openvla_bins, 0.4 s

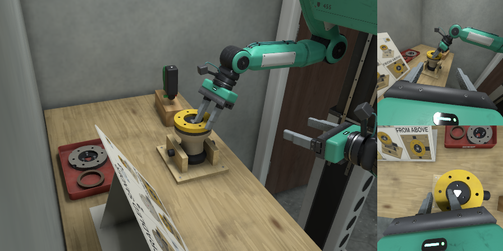R 45 -10 1047, -44 88 19, -61 -45 66, 39. L 264 8 810, -63 -28 73, 78 -30 55, 85. Base. Camera 710, 4 -85 -52

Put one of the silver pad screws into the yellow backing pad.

119 109 118 129 125 122 32 128 128 128 128 128 128 197 128 128 128
